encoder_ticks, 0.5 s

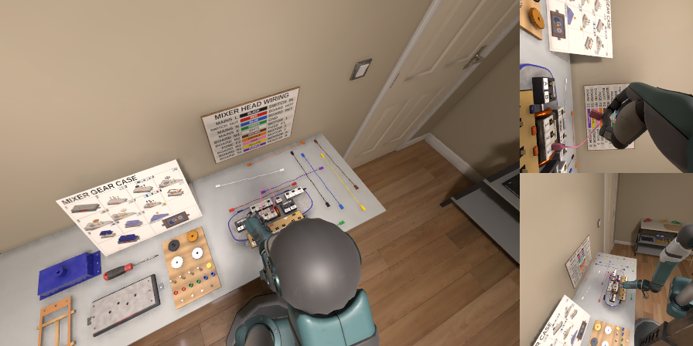R joints -100 47 136 -75 -46, -12 499 217, 32 69 -65, -69 64 34, 0, tips 15 43 108, 19 52 110, 7 45 63. Torso joints 813. Base. Head 82 58. Camera -52 241 930, 7 52 -85, 99 -14 0
914,2587,3593,1194,1526,0,15,43,108,19,52,110,7,45,63,813,0,0,2048,2981,2709

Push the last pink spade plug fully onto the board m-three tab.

913,2586,3593,1194,1526,0,20,58,98,23,36,98,7,45,62,813,-25,0,2043,2981,2709
